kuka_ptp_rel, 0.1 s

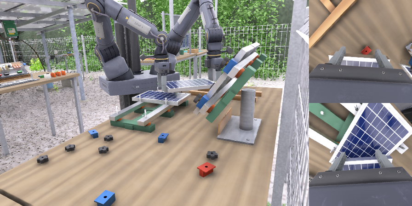R joints -1 46 35 108 -53 59 -7, 403 -37 119, 0 -3 -100, -97 25 -1, 80. L joints 6 34 8 102 -35 51 -79, 469 225 119, -1 3 -100, 97 -25 -1, 80. Torso joints 578. Base. Camera 1373 -524 362, -87 40 -29, 43 90 -5

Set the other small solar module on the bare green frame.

R: PTP_REL {A1 1.72, A2 -1.88, A3 -0.60, A4 1.59, A5 0.44, A6 -0.81, A7 0.76}
R: GRIP(79.9)
L: PTP_REL {A1 -1.94, A2 2.14, A3 0.82, A4 -2.19, A5 -0.36, A6 1.08, A7 -0.23}
